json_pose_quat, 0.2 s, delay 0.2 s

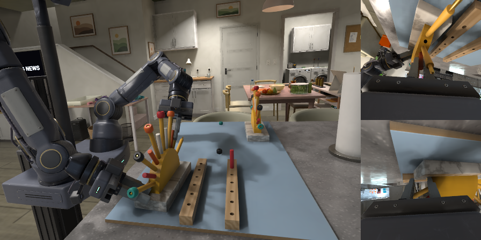R 447 -302 55, 80 26 -54, -31 95 1, 30. L 472 -116 144, 0 -72 -69, 98 15 -15, 11. Base. Camera 669 -750 361, -25 94 -25, 97 24 -7
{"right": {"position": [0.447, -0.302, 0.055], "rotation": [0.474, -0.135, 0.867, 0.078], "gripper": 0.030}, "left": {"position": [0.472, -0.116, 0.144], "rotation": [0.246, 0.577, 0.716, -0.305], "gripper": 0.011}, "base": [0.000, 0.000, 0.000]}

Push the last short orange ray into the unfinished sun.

{"right": {"position": [0.447, -0.303, 0.042], "rotation": [0.457, -0.140, 0.875, 0.072], "gripper": 0.031}, "left": {"position": [0.473, -0.118, 0.142], "rotation": [0.243, 0.578, 0.717, -0.304], "gripper": 0.000}}
